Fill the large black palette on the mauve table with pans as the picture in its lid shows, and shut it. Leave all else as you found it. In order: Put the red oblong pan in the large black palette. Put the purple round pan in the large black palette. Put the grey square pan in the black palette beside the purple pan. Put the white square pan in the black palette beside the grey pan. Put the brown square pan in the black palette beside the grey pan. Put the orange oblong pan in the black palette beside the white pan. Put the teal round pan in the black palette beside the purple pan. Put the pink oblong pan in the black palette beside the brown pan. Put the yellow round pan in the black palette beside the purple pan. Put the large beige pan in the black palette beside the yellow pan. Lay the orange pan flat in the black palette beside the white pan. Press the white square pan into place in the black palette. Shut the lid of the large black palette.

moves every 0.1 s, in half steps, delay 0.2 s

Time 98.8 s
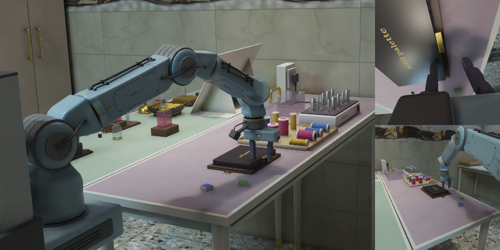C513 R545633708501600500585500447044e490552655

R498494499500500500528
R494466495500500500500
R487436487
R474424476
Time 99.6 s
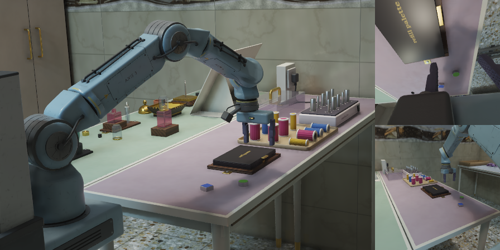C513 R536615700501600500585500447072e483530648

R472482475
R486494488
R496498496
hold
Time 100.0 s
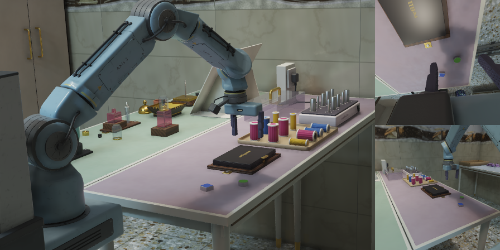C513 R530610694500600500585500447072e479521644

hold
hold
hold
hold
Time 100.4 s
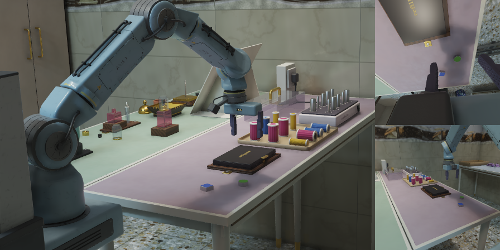C513 R530610694500600500585500447072e479520644

hold
hold
hold
hold
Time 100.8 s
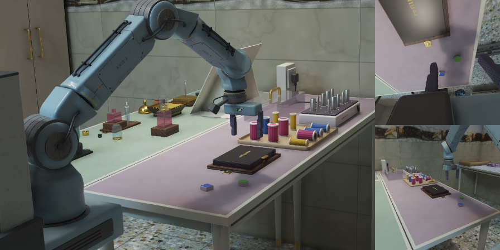C513 R530610694500600500585500447072e479520644

hold
hold
hold
hold
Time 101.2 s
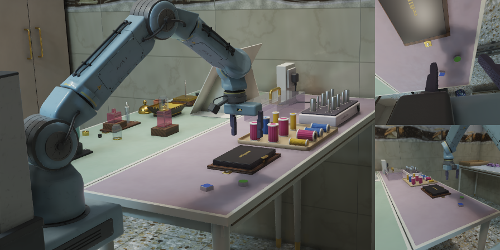C513 R530610694500600500585500447072e479520644

done
